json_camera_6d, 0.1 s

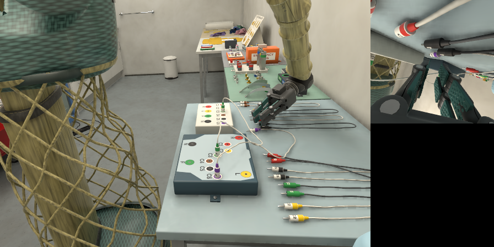R 261 -25 867, -74 60 -30, 57 32 -75, 21. Base. Camera 424, -7 -90 -43
{"arm": {"position": [0.261, -0.025, 0.867], "rotation": [0.354, 0.730, 0.584, 0.572, 0.324, -0.753], "gripper": 0.021}, "base": [0.000, 0.000, 0.000]}

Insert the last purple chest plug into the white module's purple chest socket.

{"arm": {"position": [0.260, -0.023, 0.866], "rotation": [0.355, 0.730, 0.584, 0.572, 0.324, -0.753], "gripper": 0.021}, "base": [0.000, 0.000, 0.000]}
